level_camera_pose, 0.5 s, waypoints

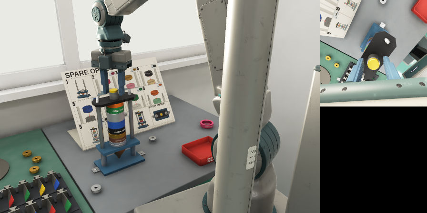R -145 280 806, 0 100 0, 95 0 -33, 42. Camera 541, -1 39 92, 100 1 0
R464570451500600500595500467042

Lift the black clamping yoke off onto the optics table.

R463572451500600500595500468000
